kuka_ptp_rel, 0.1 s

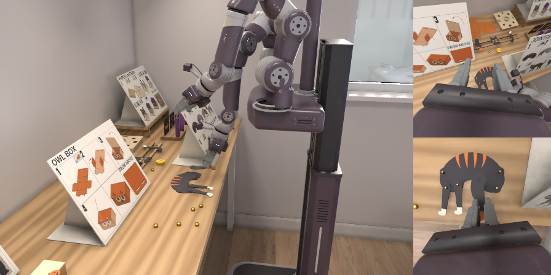R joints -52 22 83 69 53 -19 167, 308 39 871, 38 7 -92, 20 -98 0, 15. L joints 19 -18 51 132 -59 -39 -163, 371 171 1133, 66 -34 -67, -45 -89 0, 50. Torso joints 846. Base. Camera 55 1413 1478, 17 -93 -33, -98 -18 0

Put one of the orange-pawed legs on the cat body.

R: PTP_REL {A1 0.01, A2 2.34, A3 0.41, A4 -2.48, A5 -0.60, A6 -0.17, A7 0.63}
R: GRIP(0.0)
